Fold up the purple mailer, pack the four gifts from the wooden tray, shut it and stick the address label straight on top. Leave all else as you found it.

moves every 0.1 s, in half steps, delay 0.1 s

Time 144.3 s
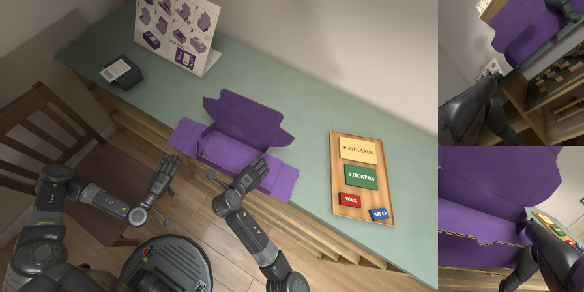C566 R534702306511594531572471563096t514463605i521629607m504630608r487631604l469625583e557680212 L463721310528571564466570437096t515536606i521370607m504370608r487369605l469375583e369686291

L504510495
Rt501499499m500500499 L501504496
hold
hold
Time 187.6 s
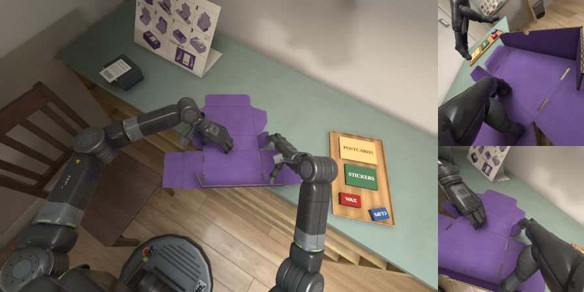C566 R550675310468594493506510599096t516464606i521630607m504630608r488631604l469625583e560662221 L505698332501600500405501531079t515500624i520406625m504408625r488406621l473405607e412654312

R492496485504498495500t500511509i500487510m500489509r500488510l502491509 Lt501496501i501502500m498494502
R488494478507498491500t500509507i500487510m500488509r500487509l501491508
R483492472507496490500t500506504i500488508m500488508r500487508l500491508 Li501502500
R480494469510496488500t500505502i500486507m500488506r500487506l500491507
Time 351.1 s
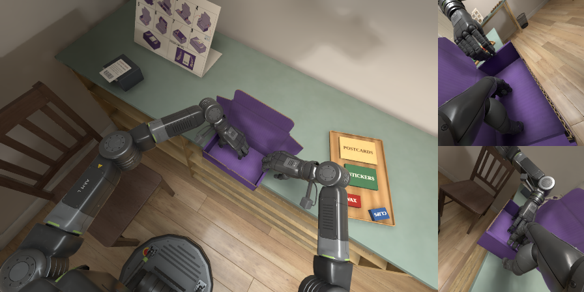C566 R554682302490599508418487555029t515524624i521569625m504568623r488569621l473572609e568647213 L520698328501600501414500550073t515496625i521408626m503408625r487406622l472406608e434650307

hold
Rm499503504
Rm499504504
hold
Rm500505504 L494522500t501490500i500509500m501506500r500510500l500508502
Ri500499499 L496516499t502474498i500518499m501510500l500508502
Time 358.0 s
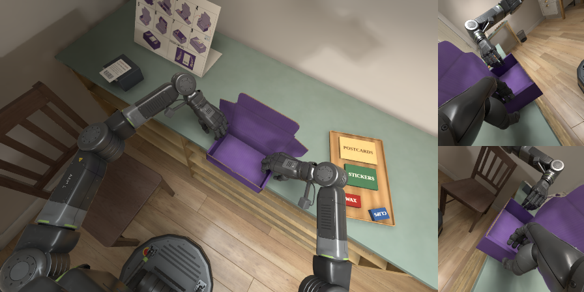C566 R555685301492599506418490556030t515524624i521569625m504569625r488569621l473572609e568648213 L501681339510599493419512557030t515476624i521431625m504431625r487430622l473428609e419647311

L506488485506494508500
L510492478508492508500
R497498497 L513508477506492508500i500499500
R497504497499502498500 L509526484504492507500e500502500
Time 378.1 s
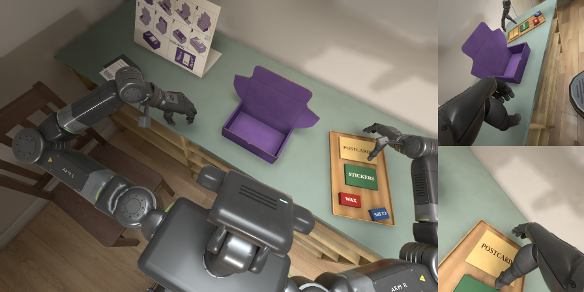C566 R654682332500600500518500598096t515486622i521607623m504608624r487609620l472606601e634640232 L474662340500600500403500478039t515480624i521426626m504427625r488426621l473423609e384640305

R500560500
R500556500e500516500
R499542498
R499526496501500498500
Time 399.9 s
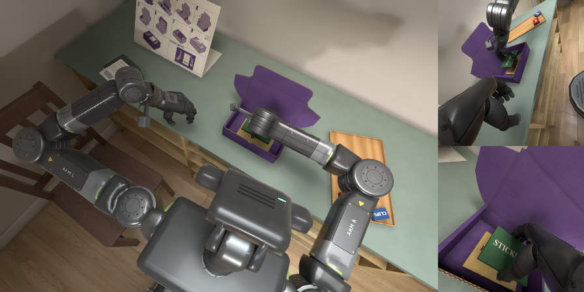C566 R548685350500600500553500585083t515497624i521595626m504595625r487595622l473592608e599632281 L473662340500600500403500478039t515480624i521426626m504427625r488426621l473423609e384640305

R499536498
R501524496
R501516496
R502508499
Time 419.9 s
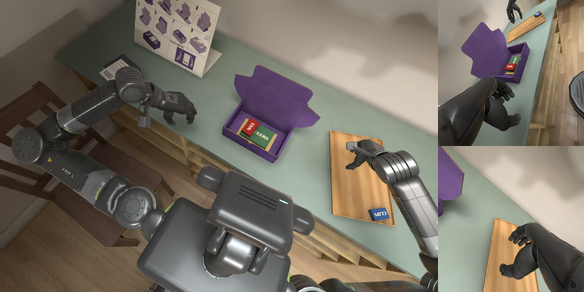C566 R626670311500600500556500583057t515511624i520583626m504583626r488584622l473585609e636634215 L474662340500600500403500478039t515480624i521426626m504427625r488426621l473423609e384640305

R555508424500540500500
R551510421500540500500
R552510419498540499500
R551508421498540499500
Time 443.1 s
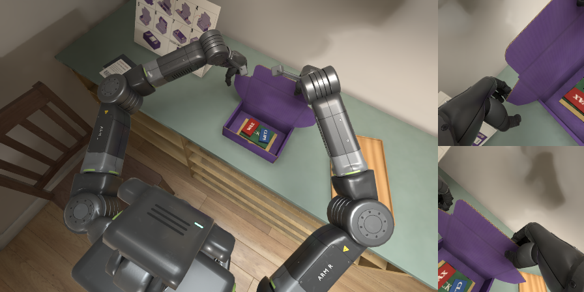C566 R570638358506599514541485590000t516541623i521553625m503551625r488549622l472549609e580618257 L520658385501600501431501428043t515482624i521424626m504424625r488424621l473422609e431632344

L490500433508500492500
L509502432509500490500
L525502434509502490500i501505499
L541504443514502487500i501505499e504504501
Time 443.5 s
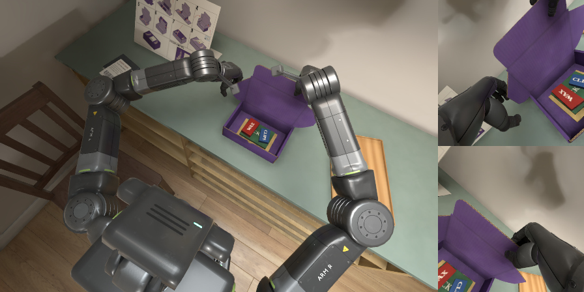C566 R570638358506599514541485590000t516541623i521553625m503551625r488549622l472549609e580618257 L517658373507599507432510428044t515482624i520421626m504424625r488424621l473422609e422635344

L550506454519502483500i501505499
L556508470523500477500i501503500
L559508483523500477500
R500524500 L553508496522502481500i501499501
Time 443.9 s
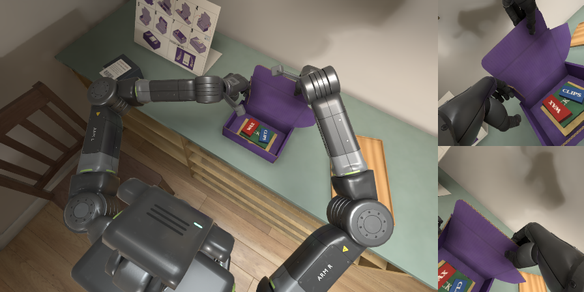C566 R570638358506599514541485590000t516541623i521553625m503551625r488549622l472549609e580619257 L526659364518596519434527430041t515482624i521427625m504424625r488424621l473422609e424637344

L541506503516502486500i501497501
L524502505509500490500
L506500502502500499500i499498500
L478494498491500510500m500497501
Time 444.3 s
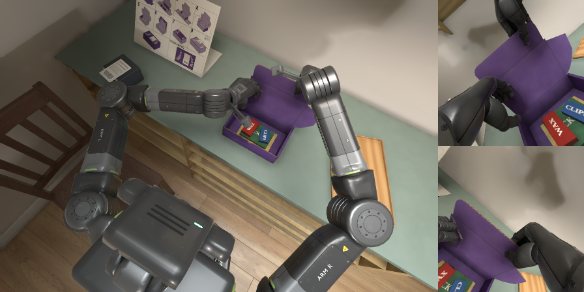C566 R570638359506599514541485590000t516541623i521553625m503551625r488549622l472549609e580619257 L535661364529591530437541434041t515482624i522426626m504426625r488424621l473422609e428641344

L455490498480500519500m500496501
L439482510475500524500
L436480521474500526500m500499500e472464496
L444478530478500521500m500501500e478468496
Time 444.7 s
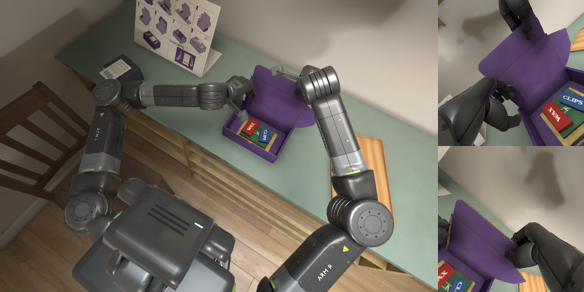C566 R570638358506599514541485590000t516541623i521553625m503551625r488549622l472549609e580619257 L527659364519596520434528430043t515482624i521425625m504423626r488424621l473422609e425638344

L459478528483502516500
L479488517
L494492507497500503500
L500498500
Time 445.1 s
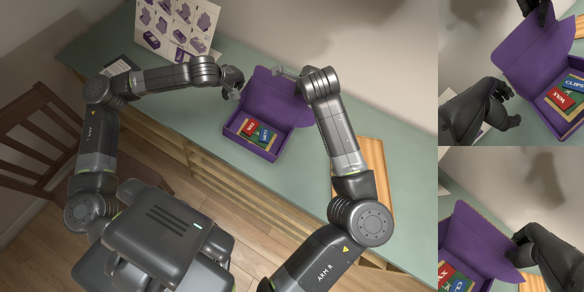C566 R570638358506599514541485590000t516541623i521553625m503551625r488549622l472549609e580618257 L518656369508599508431512429043t515482624i521425625m504424626r488424621l473422609e421633344

hold
hold
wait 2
L502502501
hold
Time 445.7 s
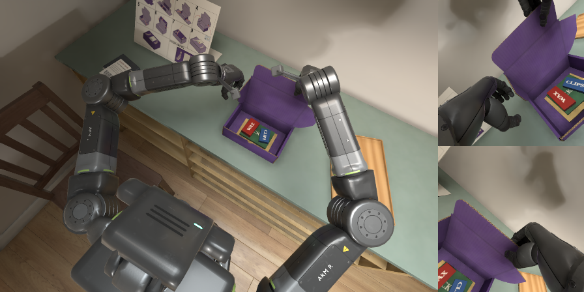C566 R570638358506599514541485590000t516541623i521553625m503551625r488549622l472549609e580618257 L518656369508599508431511428043t515482624i521425625m504424626r488424621l473422609e421633344

hold
hold
R500520500t504531484i498484492m502490495r501495498l501499499 L505484495
R500518500t501511496i499494498m501497499r500498499l500499500 L513466489
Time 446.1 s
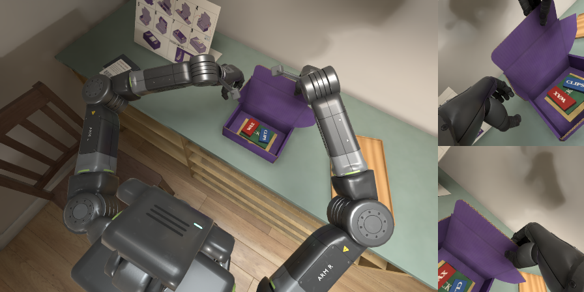C566 R570638358506599514541485590000t516541623i522553625m503551625r488549622l472549609e580618257 L518656369508599508431511428043t515482624i521425625m504424626r488424621l473422609e422633344

R500512500t500499500i499500500m500501500r500501500l500501500 L526438482502498499500
R498504499i499501500 L534418476502496499500
R498498499t500499500i500502500m499502500r500502500l499502500 L541402472502496499500
R499488498t500499500i500503500m500502500r500503500l500503500 L547398474502496499500e565434483
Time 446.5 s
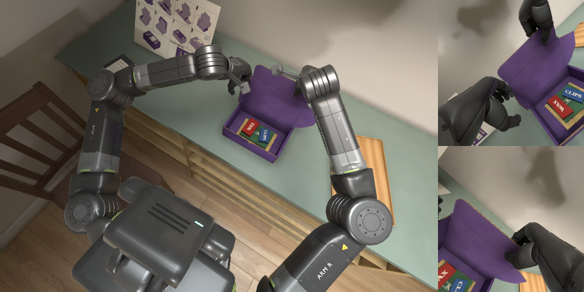C566 R570639359506599513541486590000t516538624i522554625m503552625r488551622l472550609e580618258 L524643366509599509433512427043t515482624i521425625m504424626r488424621l473422609e427628343

R499484498t500495500i500506500m500507500r500507500l500506500 L556408487502494499500
R499482496t500488500i500511500m500513500r501512500l500516500 L568420502502492499500
R501472496t500485500i499515500m501517500r500515499l500519500 L576446526500492500500
R508458494t500485500i499515500m501516500r500517499l500518500 L574468541500494500500
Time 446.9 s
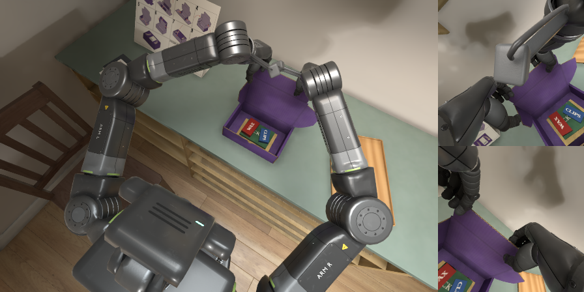C566 R570636359506599513541486590018t516530624i522563625m502563625r488561622l472562610e579617258 L536626365509599510436513424043t515482624i521425625m504424626r488424621l473422609e442616339

R525446486498500501500r500513500l500511500 L556486545
R543448473496498501500l501507500 L534496534502498499500
R566466458495496503500r500503500e520488472 L514498518e521502493
R583486449493494502500e533500464 L505500505e510500494
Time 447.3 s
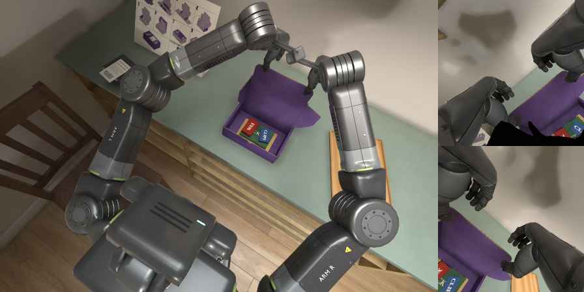C566 R576627355505599511541488591043t515518624i521576625m503576625r488576622l472577610e578613257 L546623373508599510438513423043t515482624i521425625m504424626r488424621l473422609e457612333

R584514451491494504500e534516466
R570538459491492504500e534528476
R547566474491494504500e530536481
R527578485491494504500
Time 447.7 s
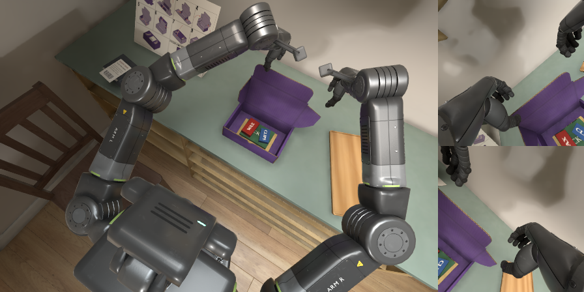C566 R592631346502600505536494593043t515517624i521576625m503576625r488576622l473578610e585615250 L547623373508599511438514423043t515482624i521425625m504424626r488424621l473422609e458612333

R510564494493496502500
R504550495493498502500
R499524498 L496500499
R498508499
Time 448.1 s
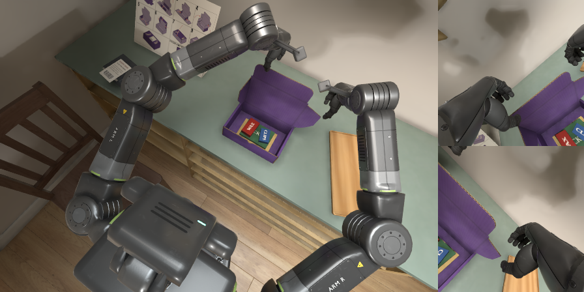C566 R595643345500600500534500594043t515517624i521576625m503576625r488576622l473578610e589622248 L547623373508599511438514423043t515482624i521425625m504424626r488424621l473422609e457612333

hold
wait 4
L496498499
L495496496
hold
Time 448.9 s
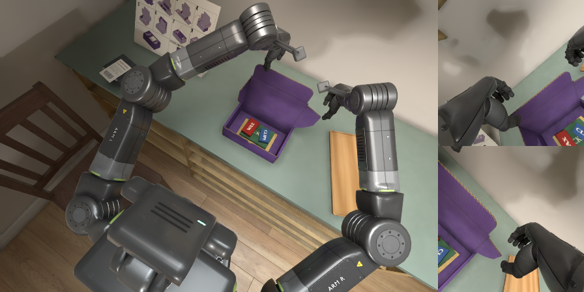C566 R595644345500600500535500594043t515517624i521576625m503576625r488576622l473578610e589623248 L547623374508599511438514423043t515482624i521425625m504424626r488424621l473422609e457612333

hold
L498498499
hold
R496504499 L498506499t500495500i500505500m500506500r500505500l500506500
R496518499 L498520499
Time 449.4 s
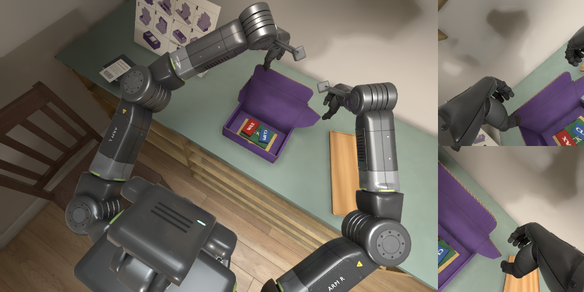C566 R595644345500600500535500594043t515517624i521576625m503576625r488576622l473578610e589623248 L546623373508599511438514423043t515482624i521425625m504424626r488424621l473422609e457612333

R496536499500498500500 L499538502t500495500i500505500m500506499r500505500l500505500
R498554499 L501550502t500496500i500505500m500506500r500505500l500505500
R498556499 L499550502t500496500i500505500m500506500r500505500l500505500
R498546499 L498540501t500496500i500505500m500505500r500505500l500505500
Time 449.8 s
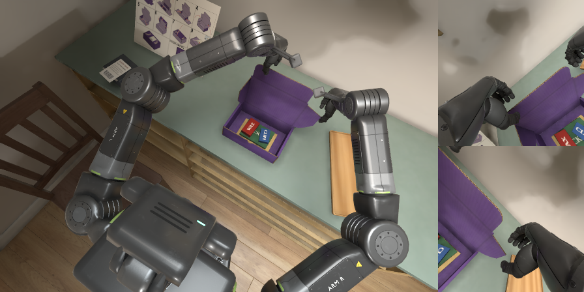C566 R594651345500600500534500594043t515517624i521576625m503576625r488576622l473578610e590626247 L547630374508599511438514423030t515476624i521431626m504432625r488431621l473429609e456616335

R496526499 L498528499t500496500i500506500m500506500r500505500l500505500
R497512497 L497520497t500495500i500506500m500506500r500505500l500504500
L497512497t500495500i500506500m500506500r500505500l500505500
L496506499t500495500i500506500m500506500r500505500l500504500
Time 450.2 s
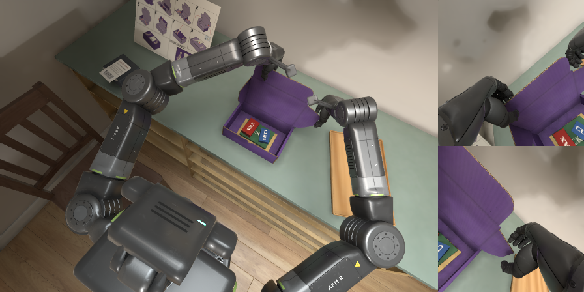C566 R594658345500600500534500594043t515517624i521576625m503576625r488576622l473578610e592630246 L547637374508599511438514423018t515471624i521438626m504439626r488437622l473435609e454620337

Lt500495500i500506500m500506500r500505500l500504500
Lt500495500i500506500m500506500r500505500l500504500
Lt500495500i500506500r500505500l500504500
Lt500495500r500505500l500504500
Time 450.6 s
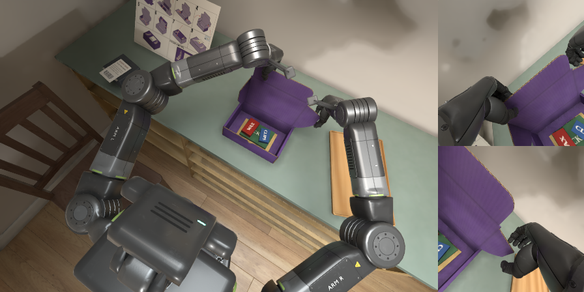C566 R594658345500600500534500594043t515517624i521576625m503576625r488576622l473578610e592630246 L547638374508599511438514423004t515465625i521445626m504447626r488443622l473440609e454621337

Lt500499499m500501499r500505500l500505500
Lt501483493i499511495m500505497r500506500l500508500
Lt504468484i499519491m501509495r500505500
L499498498t506459476i498524487m501512494l500504500
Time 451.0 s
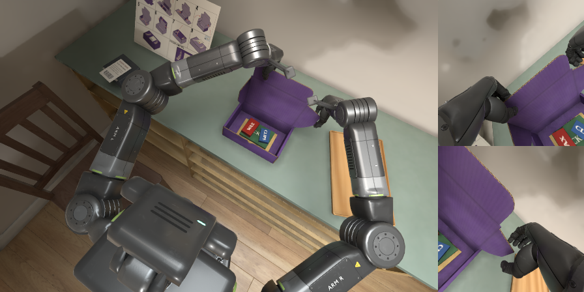C566 R594658345500600500534500594043t515517624i521576625m503576625r488576622l473578610e592630246 L547638374508599511438514423000t515463624i520449626m504449625r488450622l473447609e454621337

L497500497r501507497
L497504495m501512493r502508496e500498500
L495510495i498524487
L495516495
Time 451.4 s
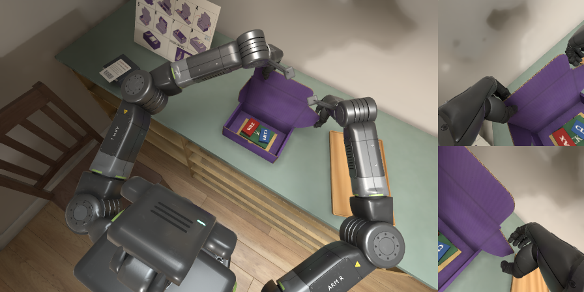C566 R594658345500600500534500594043t515517624i521576625m503576625r488576622l473578610e592630246 L547638374509599511438514423000t516461623i521449626m504450625r487452622l473451609e453621337

L495520495
L497522497
L498524499
hold
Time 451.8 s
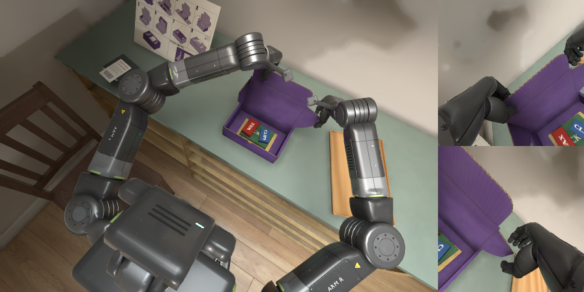C566 R594658345500600500534500594043t515517624i521576625m503576625r488576622l473578610e592630246 L546638373509599512437515424000t516461623i521449626m502451624r488452622l473451609e452621338

Lm503510494r501506497
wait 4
R499496502
hold
R500496500
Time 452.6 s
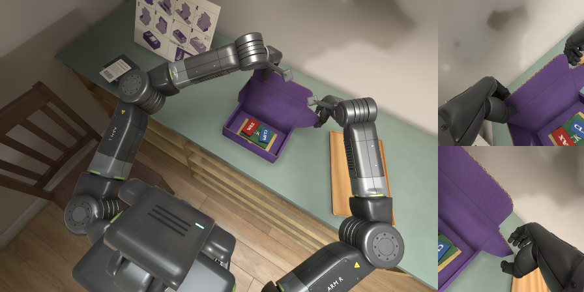C566 R594658345500600500534500594043t515517624i521576625m503576625r488576622l473578610e592630246 L546638373510599512437515424000t516460623i521449626m502450624r488452622l473451609e452621338

hold
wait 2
R493498488
R487498473502500499500e516496471
R479498457505500497500
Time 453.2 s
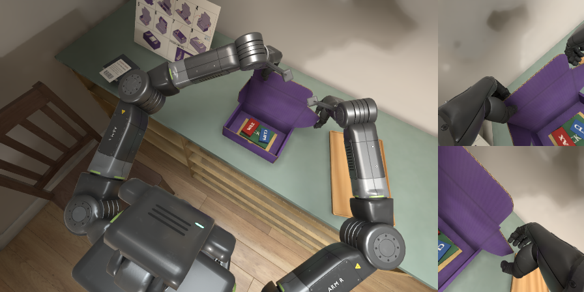C566 R594658344500600500534500594043t515517624i521576625m503576625r488576622l473578610e592630246 L546638373510599512437515424000t516460623i521449626m502450624r488452622l473451609e452621338

R469498448507500498500
R456500448509500498500
R445500458509500496500
R434502475511498497500i500496500
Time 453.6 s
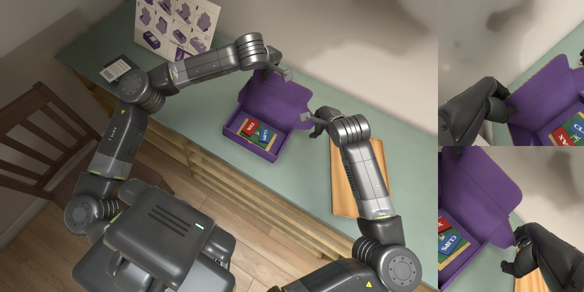C566 R587658334502600506534494594045t515517624i520579626m503576625r488576622l473578610e597631235 L546638373509599512437515424000t516460623i521449626m502450624r488452622l473451609e452621338

R430502491514498496500i501495500
R431504510519500493500
R435506523524500490500i501496499e496506513
R442508536528498489500e495514519
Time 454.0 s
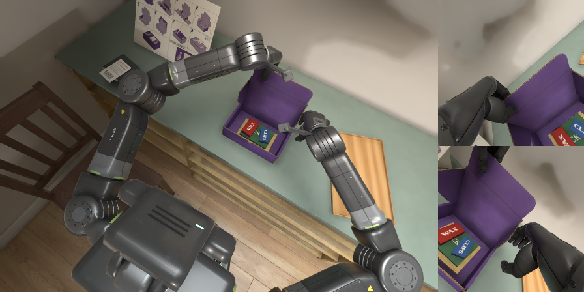C566 R575659333507598517534482592043t515517624i520575625m503576625r488576622l473578610e599633233 L546638373509599511437515424000t516460623i521449626m502450624r488452622l473451609e452621338

R457508544530498490500i501499500e491516524
R472508546527498491500
R485506539523498492500
R492504523514500494500i500502500m501501500
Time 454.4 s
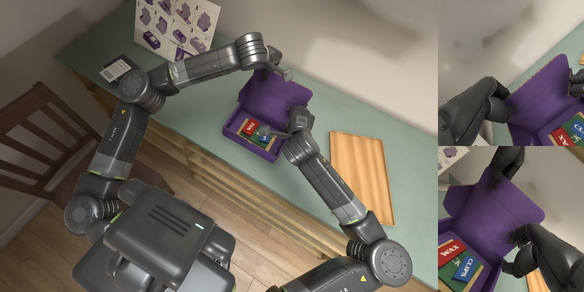C566 R568660342513592536531462587041t515517624i521573625m503574625r488576622l473578610e597635237 L546638373509599512437515424000t516460623i521449626m502450624r488452622l473451609e452621338

R498500508503500497500i500502500
R507494481488500505500m501503501
R518490459474500509500m501504501
R535484450466500511500
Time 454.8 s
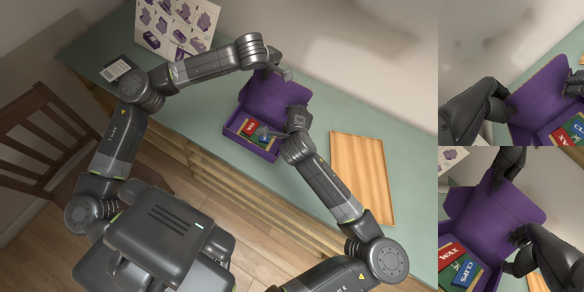C566 R568660341512593535531463587042t515517624i521575625m504574625r488576622l473578610e597637238 L546638373510599512437515424000t516460623i521449626m502450624r488452622l473451609e452621338

R548480453463500513500m500501500
R552476463470500512500i500501500
R544478475479498509500m499499500
R526486489489498503500
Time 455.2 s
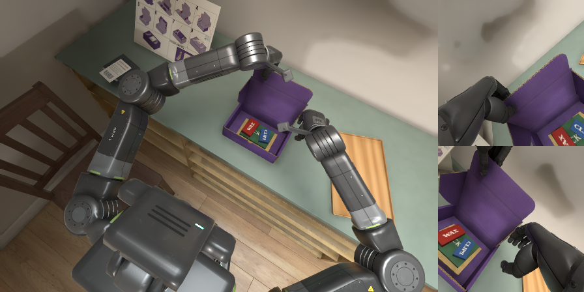C566 R577657332505599514533485593044t515517624i521575625m504577625r488576622l473578610e599631233 L546638373510599512437515424000t516460623i521449626m502450624r488452622l473451609e452621338

R509494496496500501500
hold
R498498499
hold
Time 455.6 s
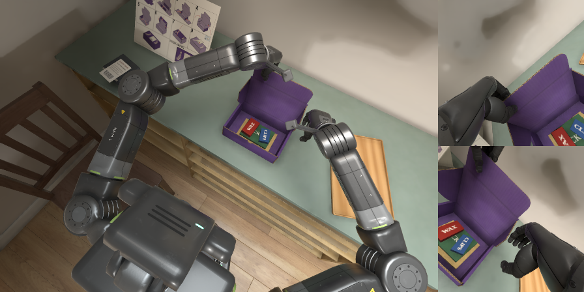C566 R579656331503599511533489594043t515517624i521576625m504576625r488576622l473578610e599630232 L546638373510599512437515424000t516460623i521449626m502450624r488452622l473451609e452621338

Lt505463479i498523488m503510495r501506497
R501500498502494501500 Lt504469484i498519491m503508496r501505498
R504504495504486501500 Lt503474488i499517493m502507497r501504498
R507508490508476502500 Lt502477490i498515493m501507497
R510512486512468503500e517522455 Lt501479491i499514494m501506497r500504498
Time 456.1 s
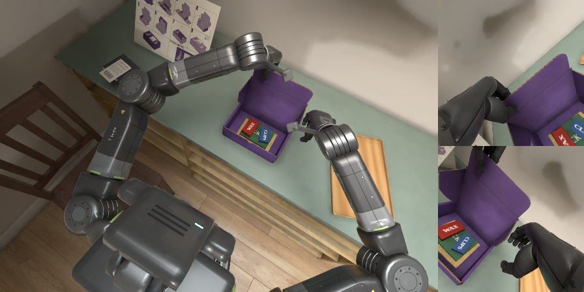C566 R579656331503599512529488595043t515517624i521576625m504576625r488576622l473578610e599631230 L546638373510599512437515424000t516460623i521448626m504450625r488451622l473451609e452621338

R511512482513464504500 Lt502481492i502513494r500503498
R509512482513464504500 Lt502482493i502512495m501506498
R509510484513464504500 Lt501483494l500501500
R511512484513462506500 Lm500505498r501503499
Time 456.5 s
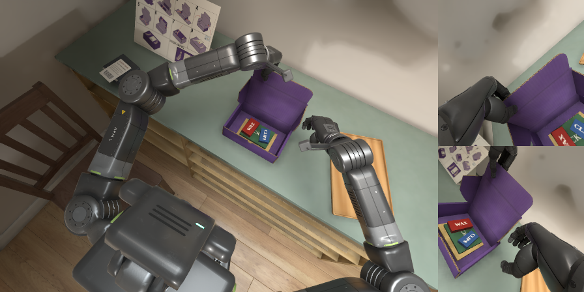C566 R581658328497598520507480598043t515517624i521576625m504576625r488576622l473578610e603636221 L546639373509599512437515423000t516461623i521448626m504449625r487451622l473451609e452621338

R511512484513462506500 Lt501484494i499511496
R511512484513462504500
R509512484513462504500
R511512484513464504500
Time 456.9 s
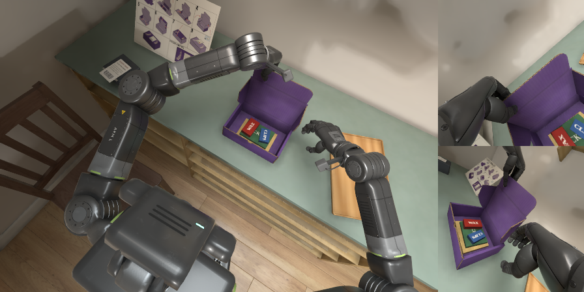C566 R583661325487595527482471594043t515517624i521576625m504576625r488576622l473578610e604643215 L546639373509599511438515423000t516461623i521448626m504450625r487451622l472451610e452621338

R510514486513462504500
R510512486513462504500
R508514486513462504500
R508512486512462503500
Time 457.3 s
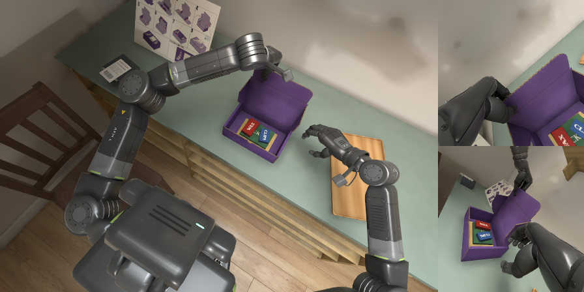C566 R585664322477592532459461583043t515517624i521576625m504576625r488576622l473578610e604650214 L546639373509599511438515423000t516461623i521448626m504450625r487451622l472451610e452621338

R510514486512462503500e494518521 L500518500
R510512486513464504500 L500516500
R508514488513464504500 L500510500
R503512490512466503500 L500506500
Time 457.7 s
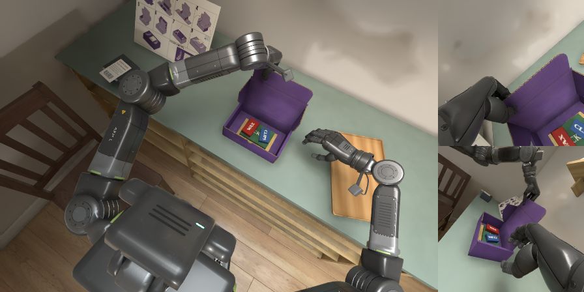C566 R587666319466588533441453566043t515517624i521576625m504576625r488576622l473578610e603654217 L546638373509599511438515423000t516461623i521448626m504450625r487451622l472451610e452621338

R489512501508476502500 L502500501
R478514511504488501500 L502496499
R468518516 L501492498
R464518519501498498500 L499490496
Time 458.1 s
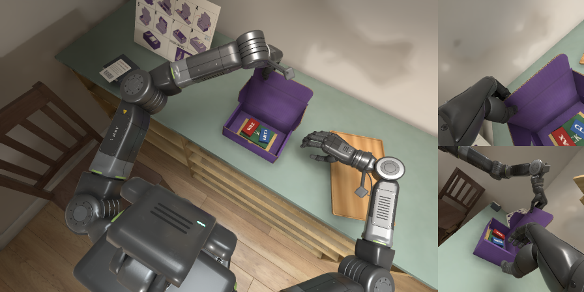C566 R586669319458585532432448552043t515517624i521576625m504576625r488576622l473578610e601657222 L547638374508599511438513423000t516461624i521448626m504449625r487451622l472451610e453621337

R464526517
R469536514
R476546512
R478546512e493516509
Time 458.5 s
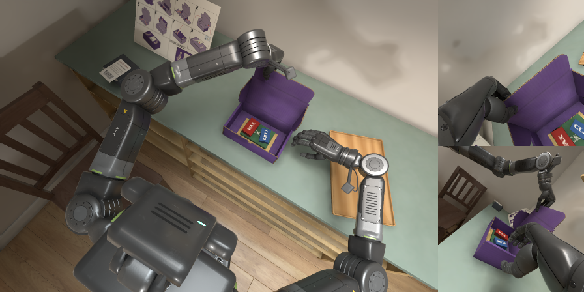C566 R579675322459586531431448551043t515517624i521576625m504576625r488576622l473578610e600661224 L547637373508599511437513423000t516461624i521448626m504449626r487451622l472451610e454620337

R483540508
R488530505
R491526502
R493518502
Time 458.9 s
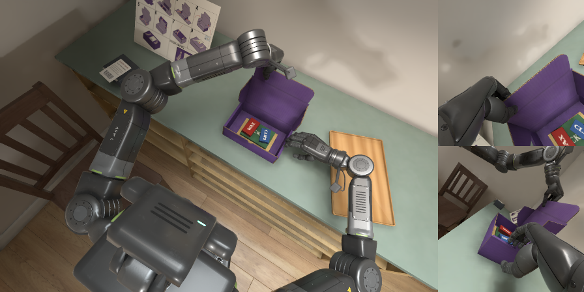C566 R576683324459586531431448551043t515517624i521576625m504576625r488576622l473578610e599664225 L547637373508599511437514423000t516461624i521448626m504449626r487451622l472451610e453620337

R496516501
R496516501498500499500
R496516501m501498500 L496498499505500495500
L493500496511500491500
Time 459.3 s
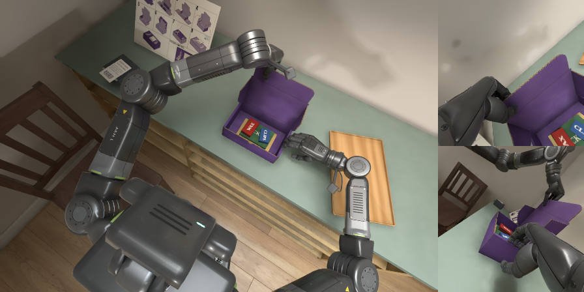C566 R576685324458585533432447550044t515517624i521576625m504578625r488576622l473578610e598665225 L547637373508599511438514423000t516461624i522448626m504450625r487451622l472451610e454620337

Rm500497501 L490502491519500483500
Ri499499500m500496501 L487502486527500478500
L486504482530500475500e448518516
Rm500495501 L488504482530500475500
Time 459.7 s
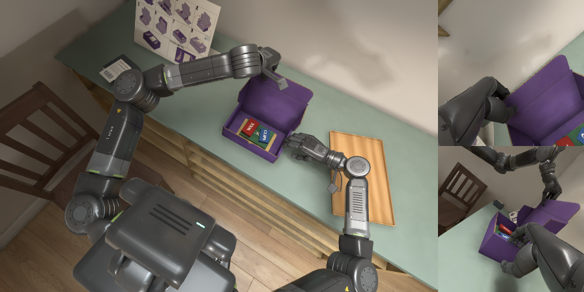C566 R576685325458584533432447550045t515517624i521576625m504578625r488576622l473578610e598665225 L546638372518596523440529426000t516461624i522448626m504450625r487451622l472451610e446623340

L490508483530500475500
Rm500495501 L490510485530500475500
L492514485530500473500
Rm500495501 L494516486530500473500
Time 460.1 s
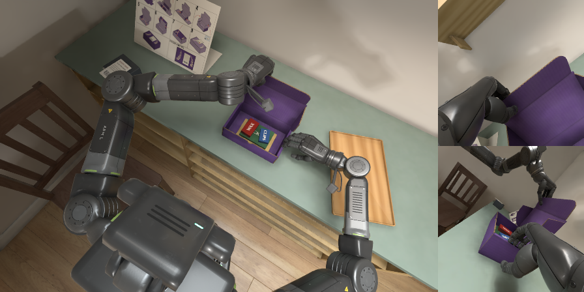C566 R576685325458584533432446550044t515517624i521576625m504577625r488576622l473578610e598665225 L544638369534584542447554435000t516462624i521448626m504450625r488451622l472450610e437628343

Rm500494501 L494520486530500473500e479544507
Ri500499501 L495522488530500475500i499510496m501504498r500502499l502502499
L496526491530500475500
L496530491530500473500
